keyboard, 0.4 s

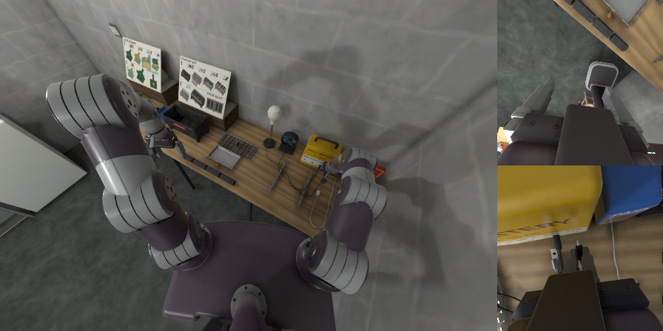R 468 870 512, 18 93 33, 88 0 -47, 11. L -325 562 419, 0 100 0, 99 0 -11, 94. Base. Camera 935, 0 84 54, 100 0 0

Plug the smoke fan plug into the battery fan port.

R> d2 f4 w4 x11
